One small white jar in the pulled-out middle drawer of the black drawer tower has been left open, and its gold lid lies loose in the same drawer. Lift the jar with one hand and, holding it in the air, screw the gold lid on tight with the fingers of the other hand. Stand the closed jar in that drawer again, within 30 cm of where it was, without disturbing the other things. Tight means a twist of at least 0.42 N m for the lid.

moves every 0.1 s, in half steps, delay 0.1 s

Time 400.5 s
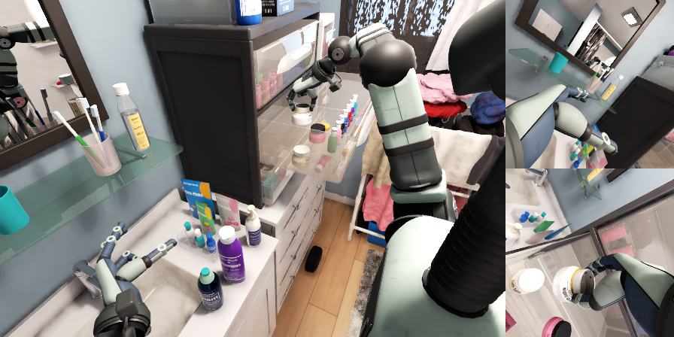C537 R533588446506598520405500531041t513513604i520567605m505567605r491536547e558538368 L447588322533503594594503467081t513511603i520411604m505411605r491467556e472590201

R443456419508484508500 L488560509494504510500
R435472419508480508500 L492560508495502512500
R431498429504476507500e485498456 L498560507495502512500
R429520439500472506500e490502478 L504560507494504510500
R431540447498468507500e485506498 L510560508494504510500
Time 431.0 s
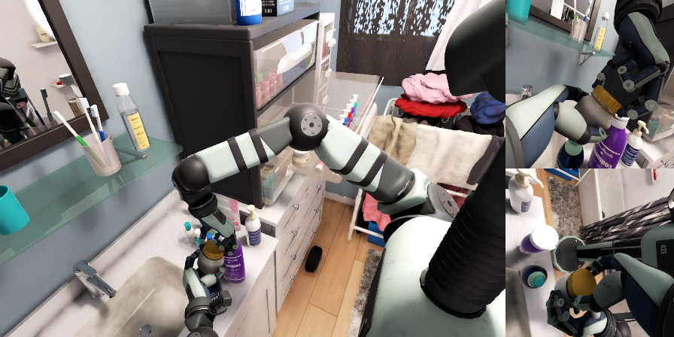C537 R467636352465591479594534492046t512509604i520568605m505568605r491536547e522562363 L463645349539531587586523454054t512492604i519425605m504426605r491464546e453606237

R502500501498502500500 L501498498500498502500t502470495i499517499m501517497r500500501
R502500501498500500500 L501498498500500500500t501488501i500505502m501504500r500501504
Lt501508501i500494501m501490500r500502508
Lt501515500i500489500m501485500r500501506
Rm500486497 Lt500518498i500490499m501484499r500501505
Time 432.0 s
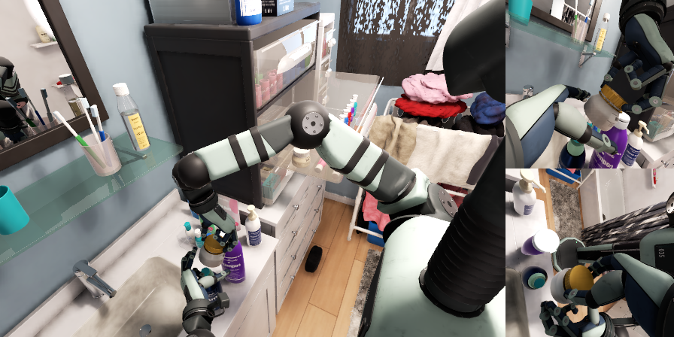C537 R468633354466591478594534495044t525510604i518569605m503565605r491536547e523559361 L462645347539531587586522453081t512511603i520410604m506409605r491466555e454605235

R547428554509478504500 L482482453
R548428560509478504500t494531492m501486496 L481478447
R549432566509480504500 L481480449
R548436568509480502500 L483484457
R548436570509482502500 L488490470
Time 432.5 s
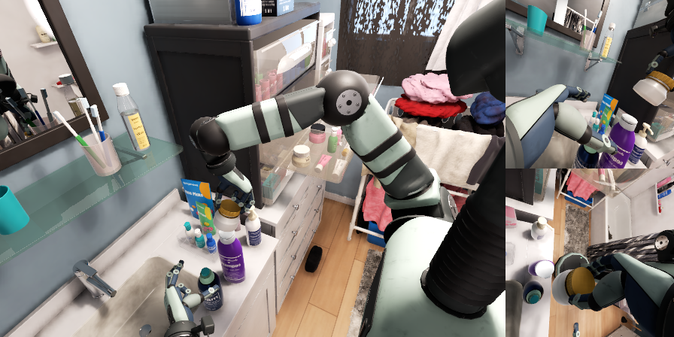C537 R480615369466592479591537517046t515509605i519569605m505568606r491536547e536545356 L457640334539531587586523454081t512511603i520411604m506410605r491466555e458601220

R547436571509482502500 L493492481
R547438571509482502500 L498496492
R549440572509482502500t500532492i499483497m501484496
R549440572510482500500
R549440572510482500500
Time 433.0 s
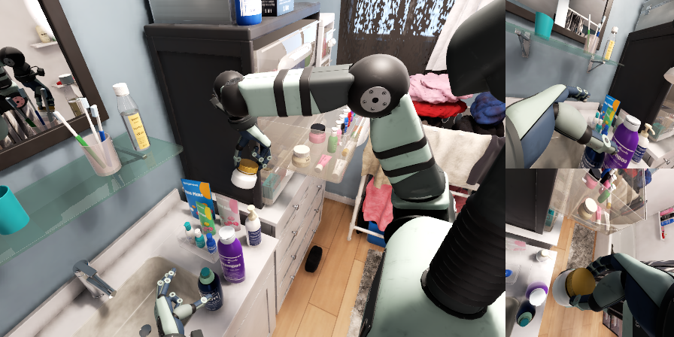C537 R492597389468593481586537536046t513509605i519569605m505568606r491536547e544538348 L454638329539531587586522453081t512511603i520411604m506410605r491466555e461600215

R549442572512480499500
R551446574514480497500
R554450575513478495500
R554454577515476492500
R555460579517472487500
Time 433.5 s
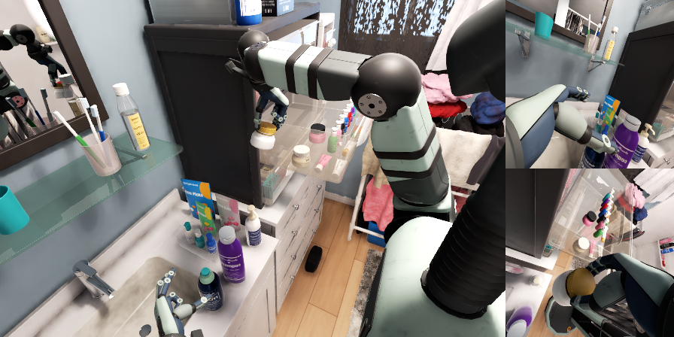C537 R505582409474596485578529555046t512509605i520568605m506568606r491536547e546538344 L454638329539531587586522454081t512511603i520410604m506410605r491466555e461600215

R556468577520470483500
R560482576524468480500
R562498573525466477500
R564518568525466477500
R565536562525468477500
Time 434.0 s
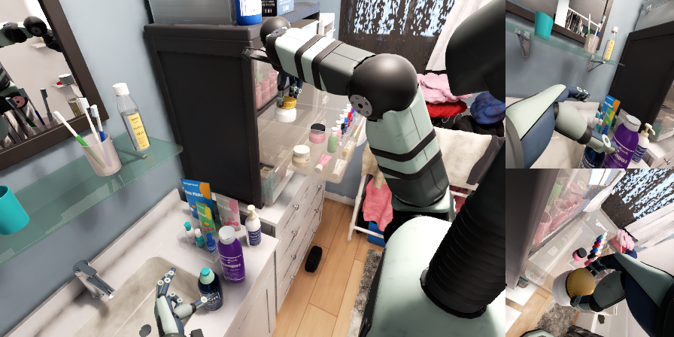C537 R521575431494600499560504580046t512509605i520568605m506568606r491536547e545538345 L454638329539531587586522454081t512511603i520410604m506410605r491466555e461600215

R562554557521472478500e500500498
R556566552516476482500 L502498500
R548576550508480490500
R539582550500484498500
R528586553489492507500
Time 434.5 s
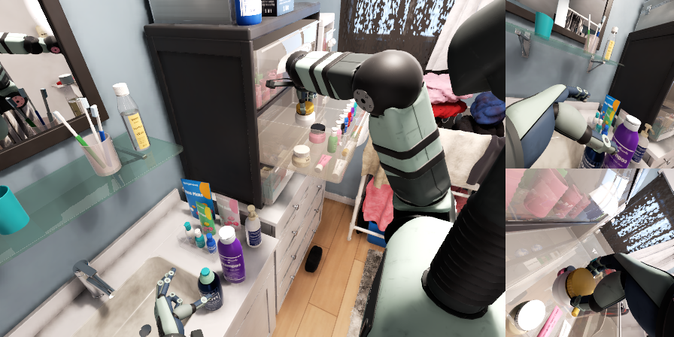C537 R537590447511598516537482591046t512509605i520568605m506568606r491536547e547537347 L454638329539531587586522454081t512511603i520410604m506410605r491466555e461600215

R517586553483498513500
R501584547483500513500
R489580538484502510500
R485560524490500509500t503532492m499484495
R488536511497500505500
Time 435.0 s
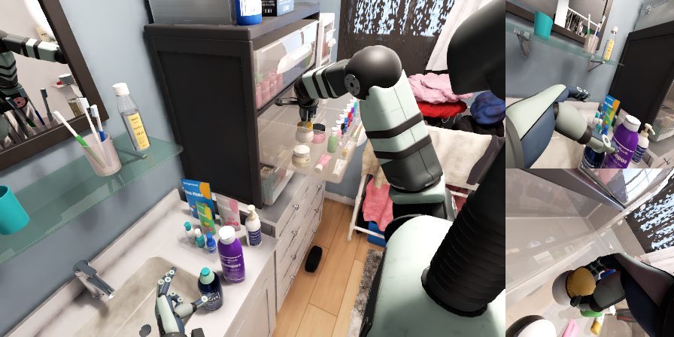C537 R540614460502600502534498594046t512509605i520568605m506568606r491536547e550541369 L454638329539531587586522454081t512511603i520411604m506410605r491466555e461600215

R496514501
hold
R503496495500500500500
hold
hold
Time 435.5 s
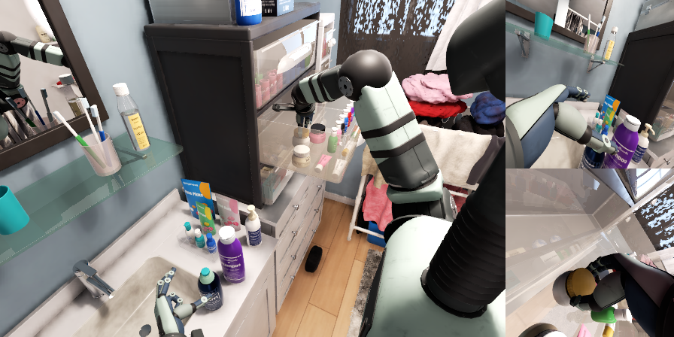C537 R538619462500600500535500594046t512509605i520568605m505568606r491536547e549543373 L454638329539531587586523454081t512511603i520410604m506410605r491466555e461600215

hold
hold
hold
hold
hold
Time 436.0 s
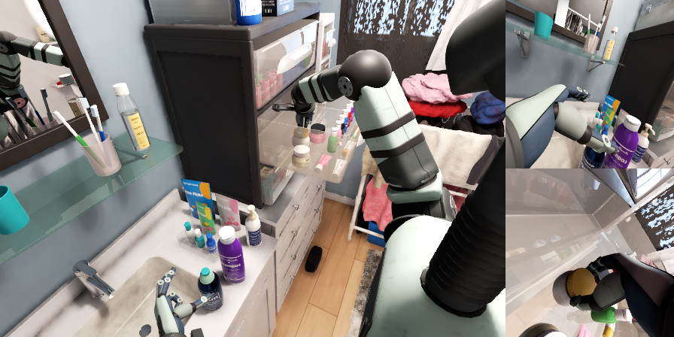C537 R538619462500600500534500594046t512509605i520568605m505568606r491536547e549543373 L454638329539531587586522454081t512511603i520410604m506410605r491466555e461600215

hold
hold
hold
hold
hold
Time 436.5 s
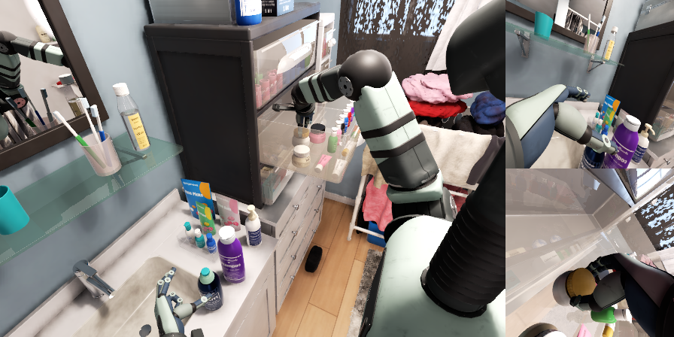C537 R538619462500600500534500594046t512509605i520568605m505568606r491536547e549543373 L454638329539531587586522454081t512511603i520410604m506410605r491466555e461600215

R500506500
R499514502
R499520502
R499522502
R500516500
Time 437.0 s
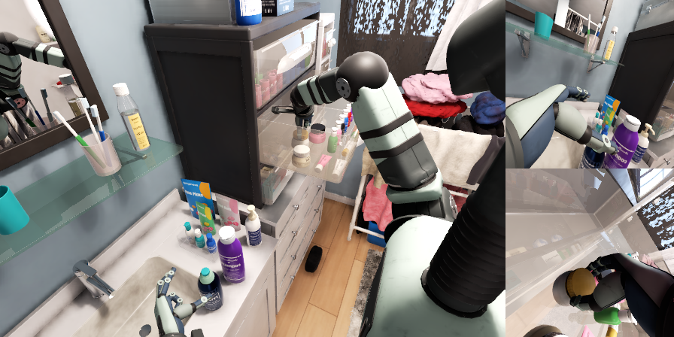C537 R537622462500600500534500594046t512509605i520568605m505568606r491536547e548544374 L454638329539531587586522454081t512511603i520411604m506410605r491466555e461600215

R501508498
R503502497
hold
hold
hold
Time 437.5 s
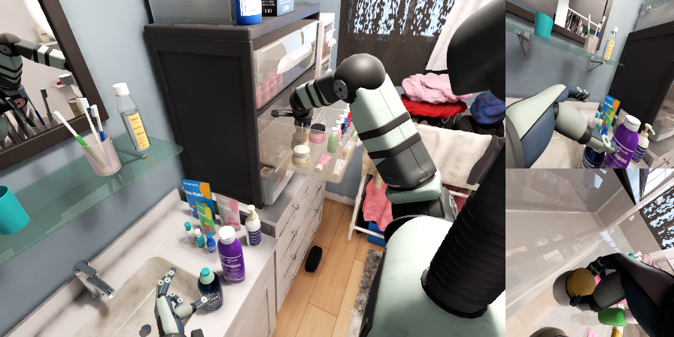C537 R537625463500600500534500594046t512509605i520568605m505567605r491536547e548545375 L454638329539531587586523454081t512511603i520410604m506410605r491466555e461600215

hold
hold
R502502500
hold
hold
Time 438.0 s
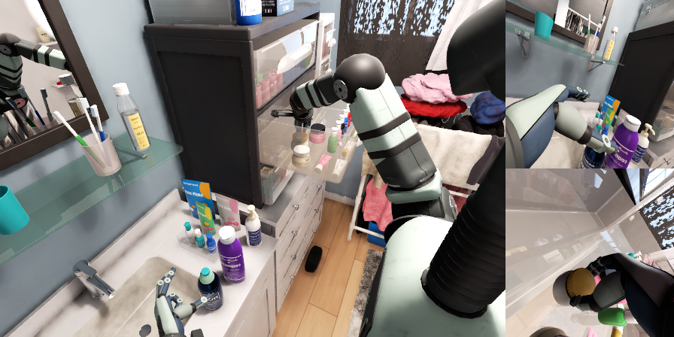C537 R537625463500600500534500594046t512509605i520568605m505567605r491536547e548545375 L454638329539531587586522454081t512511603i520410604m506410605r491466555e461600215

hold
hold
hold
hold
Rt501522497i499489499m500490498
